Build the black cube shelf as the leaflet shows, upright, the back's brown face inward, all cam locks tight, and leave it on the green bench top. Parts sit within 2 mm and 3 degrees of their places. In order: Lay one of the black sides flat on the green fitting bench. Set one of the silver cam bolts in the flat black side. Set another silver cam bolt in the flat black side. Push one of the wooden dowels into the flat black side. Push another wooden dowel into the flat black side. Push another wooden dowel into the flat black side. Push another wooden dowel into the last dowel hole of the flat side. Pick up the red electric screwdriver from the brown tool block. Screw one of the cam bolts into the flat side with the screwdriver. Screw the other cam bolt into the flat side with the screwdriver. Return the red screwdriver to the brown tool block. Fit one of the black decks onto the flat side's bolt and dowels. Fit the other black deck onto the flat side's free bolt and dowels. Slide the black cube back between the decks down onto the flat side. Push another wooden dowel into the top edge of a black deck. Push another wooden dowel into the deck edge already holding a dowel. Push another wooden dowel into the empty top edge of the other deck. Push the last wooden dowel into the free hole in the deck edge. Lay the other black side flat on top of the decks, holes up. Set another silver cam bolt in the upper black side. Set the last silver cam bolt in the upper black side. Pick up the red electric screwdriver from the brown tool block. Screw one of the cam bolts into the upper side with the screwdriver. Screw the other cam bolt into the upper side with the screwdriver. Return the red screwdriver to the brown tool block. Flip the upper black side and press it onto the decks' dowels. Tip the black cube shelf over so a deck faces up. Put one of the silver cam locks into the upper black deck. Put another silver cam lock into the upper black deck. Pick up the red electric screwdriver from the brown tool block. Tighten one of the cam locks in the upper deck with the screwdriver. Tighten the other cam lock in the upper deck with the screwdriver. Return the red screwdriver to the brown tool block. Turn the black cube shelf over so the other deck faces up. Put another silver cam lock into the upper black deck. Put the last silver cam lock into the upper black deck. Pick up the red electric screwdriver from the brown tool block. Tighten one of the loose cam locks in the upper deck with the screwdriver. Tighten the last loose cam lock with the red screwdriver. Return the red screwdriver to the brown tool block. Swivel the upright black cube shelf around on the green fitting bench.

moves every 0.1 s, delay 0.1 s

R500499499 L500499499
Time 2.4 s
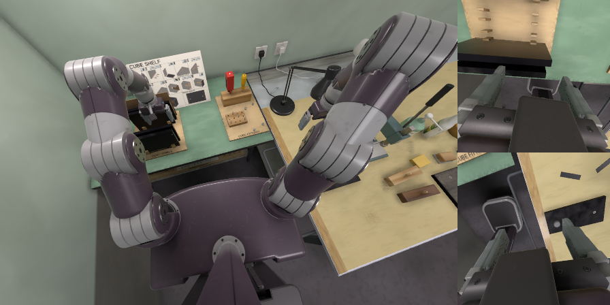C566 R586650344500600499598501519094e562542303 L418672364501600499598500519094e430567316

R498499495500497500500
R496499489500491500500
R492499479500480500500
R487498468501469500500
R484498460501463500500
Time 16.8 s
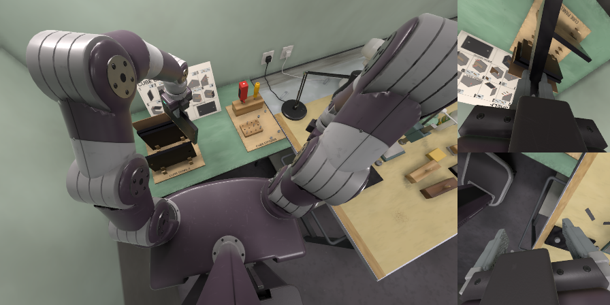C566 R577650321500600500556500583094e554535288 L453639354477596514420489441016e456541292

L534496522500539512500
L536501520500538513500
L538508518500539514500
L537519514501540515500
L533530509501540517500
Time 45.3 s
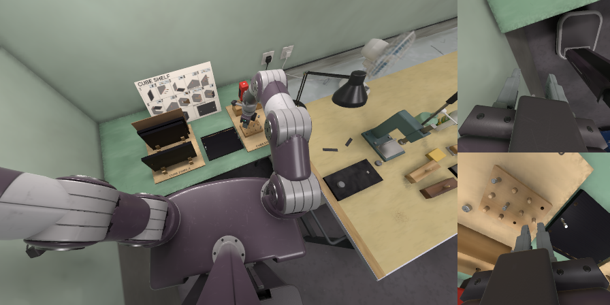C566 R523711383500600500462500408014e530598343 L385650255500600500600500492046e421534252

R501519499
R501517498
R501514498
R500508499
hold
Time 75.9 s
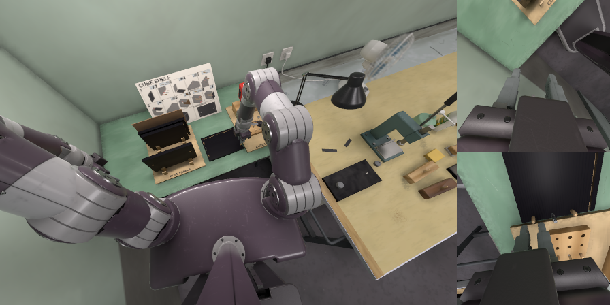C566 R516713361500600500461500592016e523590337 L394648287501600500583500444046e426534265

R501480499e500481499 L501480498e502483499
R501484499e500485500 L500484499e499484501
R501485500e500485501 L500485499e498484501
R500484500e500484500 L501484499e499484501
R500482499e500483500 L501482499e500483500
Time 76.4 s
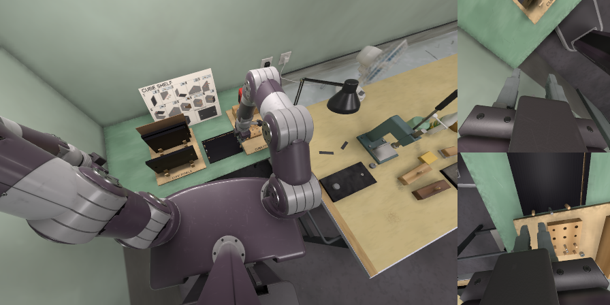C566 R517712361500600500461500592016e523589337 L394648287501600500583499444046e426533265

R501482498e500483500 L501482499e500483500
R501483499e500484500 L501483499e500484501
R501484499e500485500 L501484499e499484501
R501482500e500483500 L501482499e500483500
R501482500e500483500 L501482499e500483500
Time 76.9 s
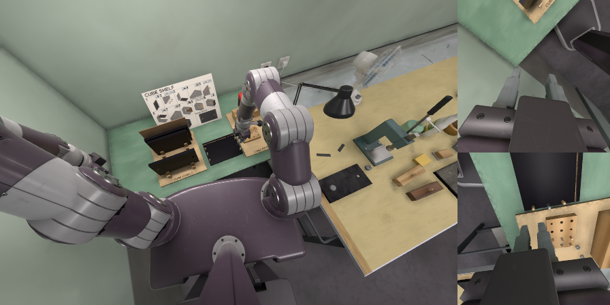C566 R517712361500600500461500592016e523589337 L394648287501600500583499444046e426533265

R500483499e500484500 L501483499e500484501
R500486499e500486501 L501485499e498485502
R501490499e500490502 L501490499e495487504
hold
hold
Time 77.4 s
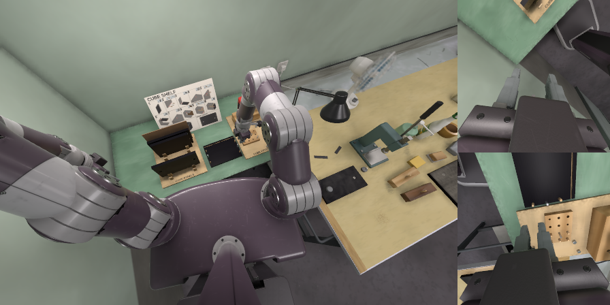C566 R516714361500600500461500592016e523591338 L394650287501600500583499444046e424534266

hold
hold
hold
B504502504
B514506515
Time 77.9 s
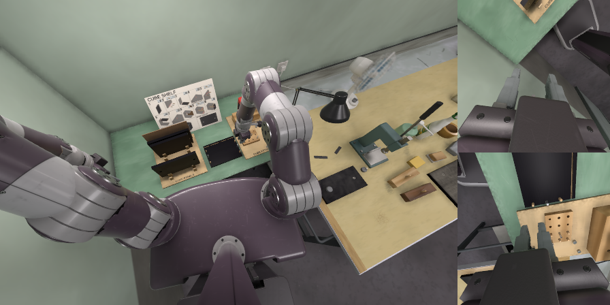C566 R516714361500600500461500592016e522591338 L394650287500600500583500444046e424534266

B528512530
B540518543
B547522550
B548522551
B541519545
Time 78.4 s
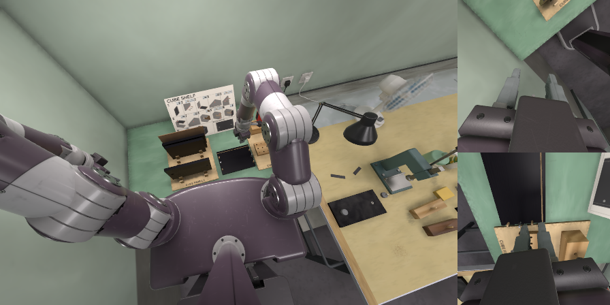C566 R517714360500600500461500592016e523591336 L394650287501600500583499444046e425534265

B530514533
B515507516
hold
hold
L503498499
